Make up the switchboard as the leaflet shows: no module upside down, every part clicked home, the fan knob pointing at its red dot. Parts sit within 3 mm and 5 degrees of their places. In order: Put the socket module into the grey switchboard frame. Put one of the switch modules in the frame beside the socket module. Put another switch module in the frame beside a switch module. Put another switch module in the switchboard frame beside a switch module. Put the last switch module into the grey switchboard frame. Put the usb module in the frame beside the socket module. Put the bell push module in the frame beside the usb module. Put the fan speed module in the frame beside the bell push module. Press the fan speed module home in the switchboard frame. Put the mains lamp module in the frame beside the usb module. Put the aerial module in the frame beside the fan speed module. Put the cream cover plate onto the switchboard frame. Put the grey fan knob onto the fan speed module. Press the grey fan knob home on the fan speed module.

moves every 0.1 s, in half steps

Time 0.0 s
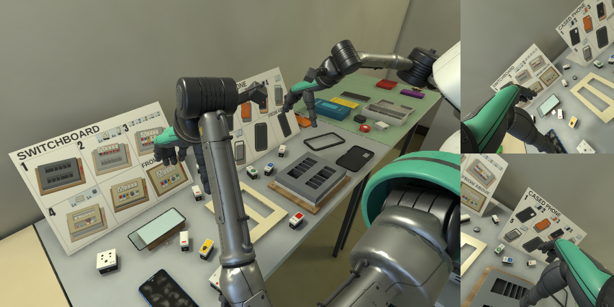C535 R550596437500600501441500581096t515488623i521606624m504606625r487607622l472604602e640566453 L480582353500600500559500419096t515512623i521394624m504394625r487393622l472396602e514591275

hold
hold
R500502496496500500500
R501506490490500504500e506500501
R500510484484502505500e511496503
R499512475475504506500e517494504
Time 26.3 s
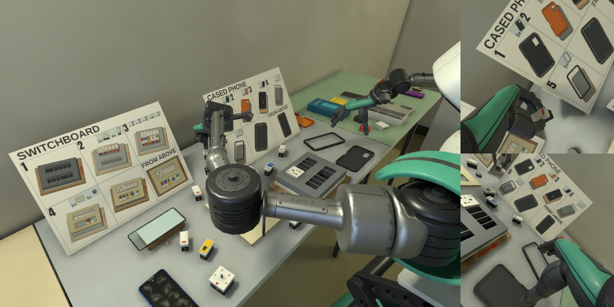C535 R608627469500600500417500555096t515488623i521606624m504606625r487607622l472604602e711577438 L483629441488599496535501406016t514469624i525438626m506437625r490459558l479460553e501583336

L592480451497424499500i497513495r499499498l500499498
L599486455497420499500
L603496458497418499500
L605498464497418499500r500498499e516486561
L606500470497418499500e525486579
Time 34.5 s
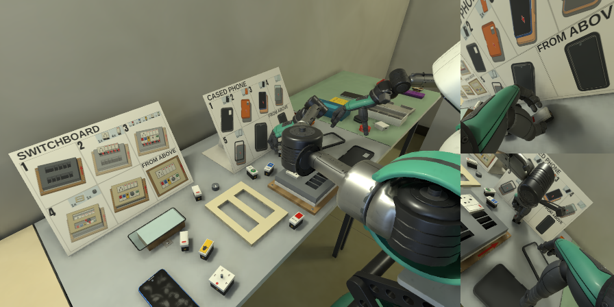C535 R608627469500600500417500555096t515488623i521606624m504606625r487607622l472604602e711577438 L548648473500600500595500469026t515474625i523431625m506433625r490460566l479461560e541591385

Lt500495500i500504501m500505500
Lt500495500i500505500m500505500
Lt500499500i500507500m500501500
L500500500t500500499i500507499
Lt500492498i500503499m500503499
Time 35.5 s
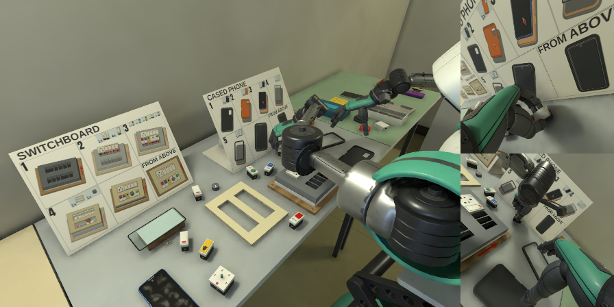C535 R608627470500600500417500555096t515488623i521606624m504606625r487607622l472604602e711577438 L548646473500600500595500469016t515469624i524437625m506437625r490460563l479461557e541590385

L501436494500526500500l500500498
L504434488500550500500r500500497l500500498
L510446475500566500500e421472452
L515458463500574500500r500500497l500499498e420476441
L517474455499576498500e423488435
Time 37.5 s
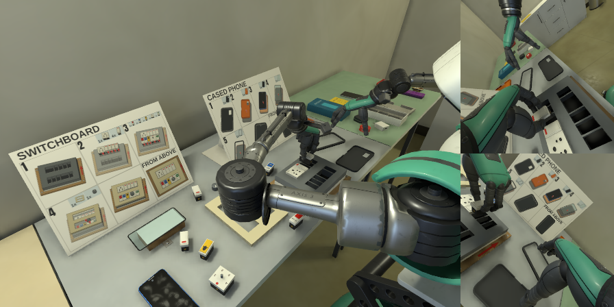C535 R608627469500600500417500555096t515488623i521606624m504606625r487607622l472604602e711577438 L562632438500600501429500429016t515469624i523437625m506438625r490458556l478459551e505589347

hold
L499504498500506500500
L498510497501510502500
L499516498
L499518498
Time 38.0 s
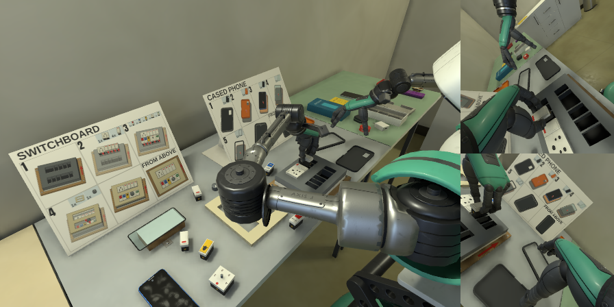C535 R608627469500600500417500555096t515488623i521606624m504606625r487607622l472604602e711577438 L562634437499600501426500432016t515469624i523437625m506438625r490458556l478459551e505590347

L500516500
L500510500
L502508499
L502508499
L500510500
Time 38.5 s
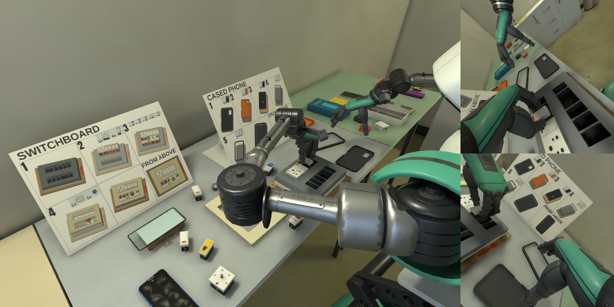C535 R608627469500600500417500555096t515488623i521606624m504606625r487607622l472604602e711577438 L562637438499600501426500432016t515469624i523437625m506438625r490458556l478459551e505591347

L500510500
hold
hold
L500504500t501483495i499508498m500509497
L500506500t500494499i500503499m500503499
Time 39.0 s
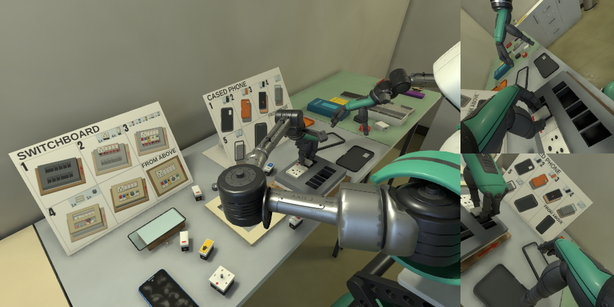C535 R608627469500600500417500555096t515488623i521606624m504606625r487607622l472604602e711577438 L562638438499600501426500432017t515469625i523437625m506437626r490458556l478459551e505592347

Lt500501500i500499500m500499500
L499504498i500499500
L499502498t500502500i500498500m500499500
L499498498500502500500t500503500i500498500m500498500
L499486498t500507500i500495499m500495499r500501501l500501501
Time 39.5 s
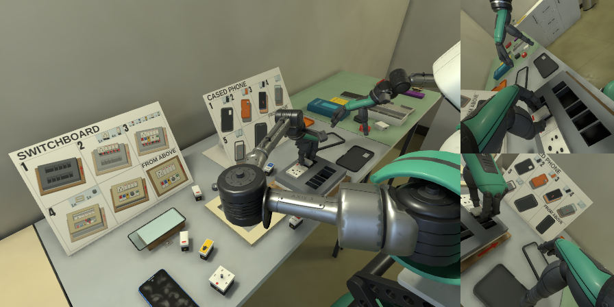C535 R608627470500600500417500555096t515488623i521606624m504606625r487607622l472604602e711577438 L562638437499600501426500433022t515472624i524434626m506434626r490458556l478459551e505592347

L498474497498500501500t500513500i500490500m500489499r500503503l500501504
L487468487494500506500t500515500i500485500m500485499r500502506l500501503
L474470473489500509500t500513500m500487500l501501506
L471484471489500509500l501501504e492476486
L475502478493500507500t500503500r500500502l501501504
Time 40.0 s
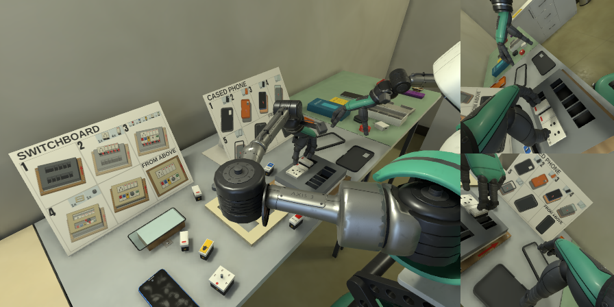C535 R608627469500600500417500555096t515488623i521606624m504606625r487607622l472604602e711577438 L557632432493600495426491433055t515488624i524419625m506418625r490460562l479461558e504588345

L487506489495500503500i500499500r500500502
Lr500500502
Lr500500502l500500501
Lr500500502
L499502498
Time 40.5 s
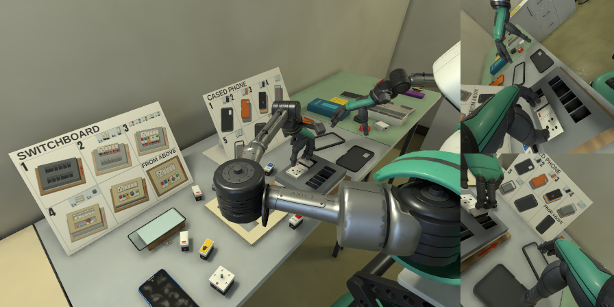C535 R608627469500600500417500555096t515488623i521606624m504606625r487607622l472604602e711577438 L556633432493599493426490433056t515489625i524418625m506418625r490460565l478461560e504587345

L499510498
L498520501
L500526500
L501530497
L501528497
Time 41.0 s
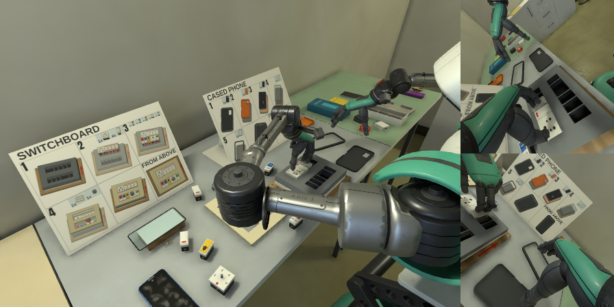C535 R608627469500600500417500555096t515488623i521606624m504606625r487607622l472604602e711577438 L556636432493600494426491433054t515489625i524420625m506419624r490460566l478461560e504589344

L499534498i500498500
L499530498
Li500497501
Li500496501m501496502
Li500495501
L498518497t500497500i500500501m500500502
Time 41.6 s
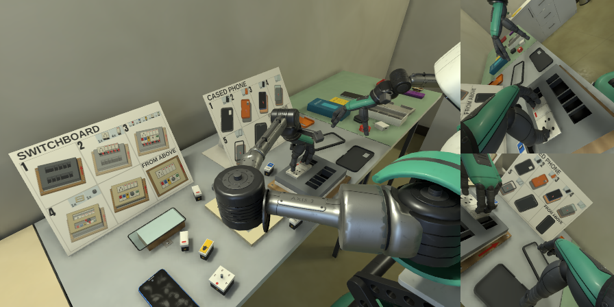C535 R608627469500600500417500555096t515488623i521606624m504606625r487607622l472604602e711577438 L556637432494600495426493433053t515489625i524420625m506420625r490460566l478461560e504590344

L492502495496494505500t500496500i500501501m500500501
L482486494495482503500t501490499i500505500m500504500r500499498l501500498
L453480492497456502500t501483497i499510499m500510498r500500497l501500497
L426478487500434500500t501479496i499511498m500512497r500500497e482474443
L415486480500424500500t499506500i500497500m500498500r500500502l500500502
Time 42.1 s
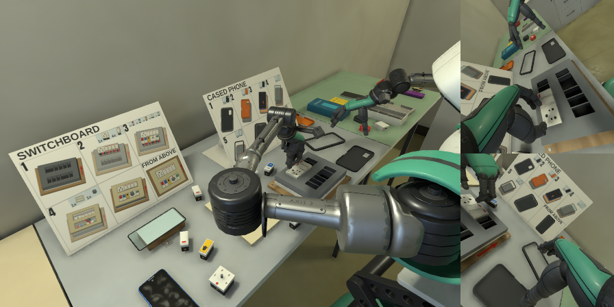C535 R608627470500600500417500555096t515488623i521606624m504606625r487607622l472604602e711577438 L547634430496600492449491415029t516472622i523429625m506428624r490460563l479461557e501587336

L413494481503422501500t499513502m500494502r500500502l500500502
L414498482503422501500
L413500481503420501500t500506501r500500501l500500501
L411500482501420502500
L411500482501422502500e498492473
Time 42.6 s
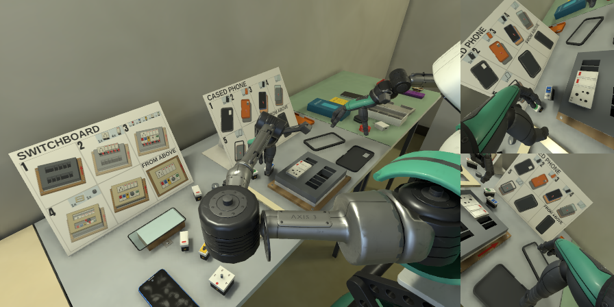C535 R608627469500600500417500555096t515488623i521606624m504606625r487607622l472604602e711577438 L524634425501600494518494402048t515485624i523422625m506422626r490460566l479461560e499585323

L413500481501422502500e500492488
L413500481501420502500e500496496
L412502483499420503500e499498503
L411500482500420504500
L412500483500422504500
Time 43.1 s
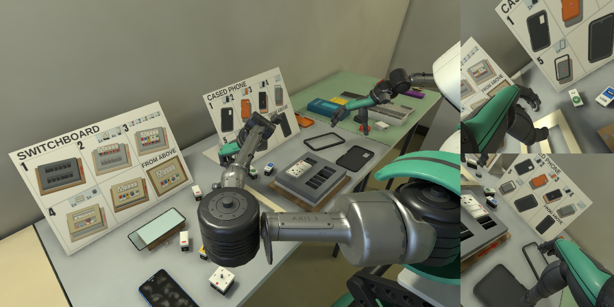C535 R608627470500600500417500555096t515488623i521606624m504606625r487607622l472604602e711577438 L501633420504600498578496438048t515485624i523422625m506422626r490460566l479461560e499584321

L414502482500422504500
L414504482499420506500
L414506482498420504500e505500542
L414514482498420504500e506500548
L421522483498424504500
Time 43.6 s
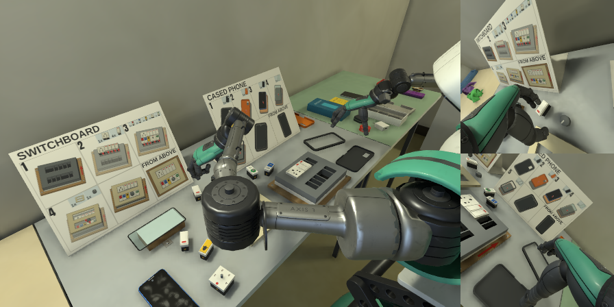C535 R608627469500600500417500555096t515488623i521606624m504606625r487607622l472604602e711577438 L478635416502600501600498504048t515485624i523422625m506422626r490460566l479461560e500584330

L445532487498440504500
L470534493499458503500
L489524497498478501500
L497508499498492501500
hold
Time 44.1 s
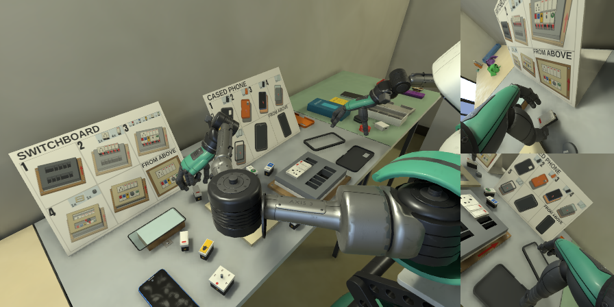C535 R608627469500600500417500555096t515488623i521606624m504606625r487607622l472604602e711577438 L470641414500600500593500537048t515485624i523422625m506422626r490460566l479461560e501588338

hold
L500512500t500494500i500505500m500506500
L497522499
L499530498t500494500
L500528500t500495500i500504500m500506500
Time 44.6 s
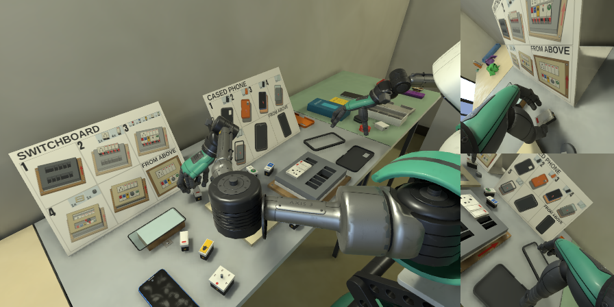C535 R608627469500600500417500555096t515488623i521606624m504606625r487607622l472604602e711577438 L469645414500600500593500537037t515479624i523427625m506427626r490460566l479461560e502589338

L500522500t500496500i500504500m500506500
L500512500t500496500i500504500m500506500
L500504500t500496500i500504500m500506500
Lt500496500i500504500m500506500
Lt500495500i500504500m500506500
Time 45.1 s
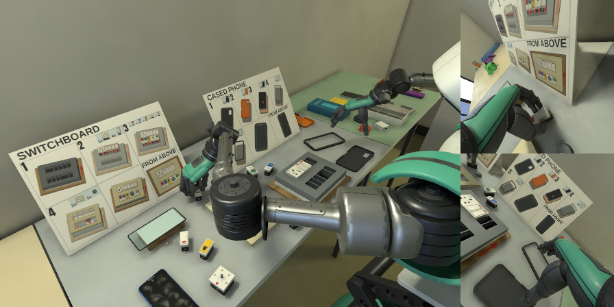C535 R608627469500600500417500555096t515488623i521606624m504606625r487607622l472604602e711577438 L469648414500600500593500537024t515474625i523432625m506436626r490460566l479461560e502591338

L502500499t500495500i500504500m500506500
Lt499500500i500504500m500501499
Li500504500
Lt500501499i500504500
Li500504500
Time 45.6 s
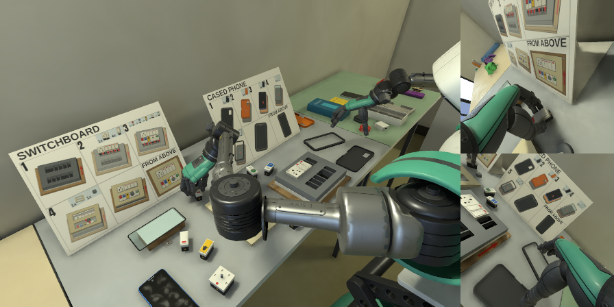C535 R608627469500600500417500555096t515488623i521606624m504606625r487607622l472604602e711577438 L470648414500600500593500537020t515474625i524438625m506438625r490460566l479461560e502591338

Lt500497499i501500500
Lt501488498i499503499m500504499r500500499l500500499
L500494500t502480495i499506497m500508497r500500497l501500497
L500472500t502477493i498510496m499510495
L503444501500504500500m499511495r500500497e496474493
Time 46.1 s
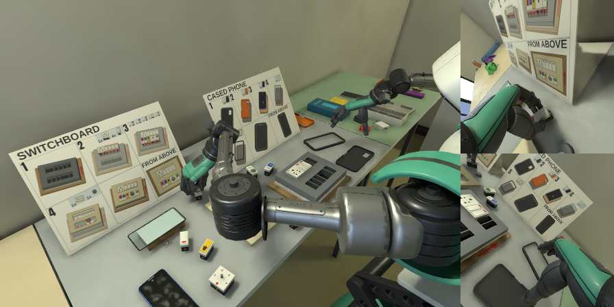C535 R608627469500600500417500555096t515488623i521606624m504606625r487607622l472604602e711577438 L470646414500600500593500537017t515470624i524438625m506438625r490460564l479461558e502590338

L520424506502528499500i498511496r500500497l501500497e490464476
L542418512500556500500i498511497
L570438518500572500500r500500497
L589460527500578500500r500500497l500500498
L602484529501582497500
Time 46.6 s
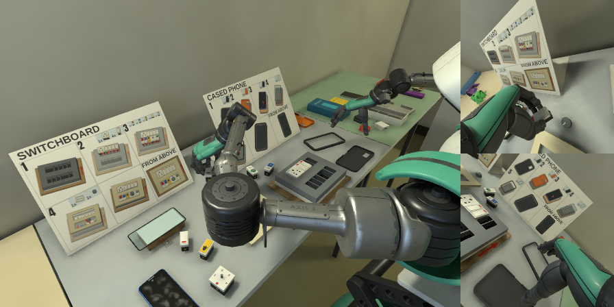C535 R608627469500600500417500555096t515488623i521606624m504606625r487607622l472604602e711577438 L483630418499600500599501490017t515471624i523439625m506439625r490460560l479461554e499583329

L605494530501582497500r500499498l500499498e498494473
L605500530501582497500e498494482
L605498530502582499500e500498488
L605502530501582497500r499499499l500499499e500504496
L606498531501580497500e499502503
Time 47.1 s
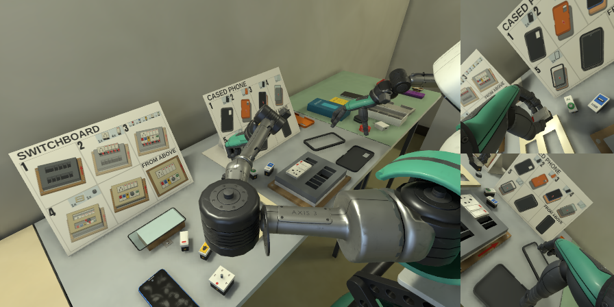C535 R608627469500600500417500555096t515488623i521606624m504606625r487607622l472604602e711577438 L510629426499600500566500425016t515471624i523439625m506439625r490459558l479460552e499583325

L605502530501580497500e500504512
L605500530502582499500t501479493r500499499l500499499e503504520
L606498531501582497500e504504530
L604498532501582497500e506504541
L604500532501582497500r500498499e510508550
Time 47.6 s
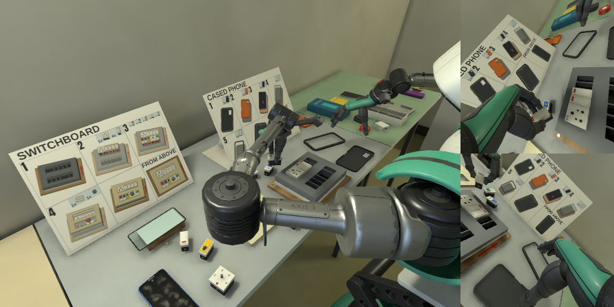C535 R608627469500600500417500555096t515488623i521606624m504606625r487607622l472604602e711577438 L537629433499600499499499400016t515471624i523439625m506439625r490458556l478458551e500583332

L604502532502580496500e513510560
L604502532502580496500
L600506530501578497500
L581510525501564497500
L557514517501546497500
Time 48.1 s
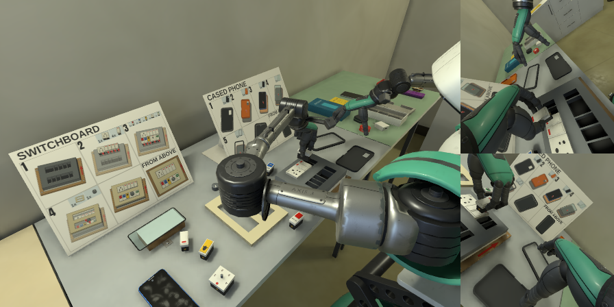C535 R608627470500600500417500555096t515488623i521606624m504606625r487607622l472604602e711577438 L563630440500600500435499424016t515471624i523439625m506439625r490457556l478458551e505587349

L529510508502524499500
hold
hold
hold
L501506497501500497500
